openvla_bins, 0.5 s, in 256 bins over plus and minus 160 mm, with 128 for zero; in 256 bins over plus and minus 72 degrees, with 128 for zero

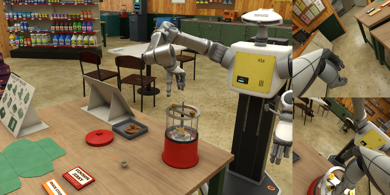R 140 -35 1244, 0 93 37, 64 -29 71, 101, tips 9 -8 133, 25 110 135, 7 110 135, -11 43 71. L 514 237 992, 0 93 37, 50 -32 81, 30, tips 15 -27 134, 25 -73 135, 7 -74 135, -11 -44 71. Base. Camera 794, 0 -93 -37

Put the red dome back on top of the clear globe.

113 126 132 127 60 101 155 130 142 128 128 114 128 128 113 128 128 128 128 129 128 128 128 128 128 75 128 128 128 128 128 128 128 128 128 128 128 128 128 128 128
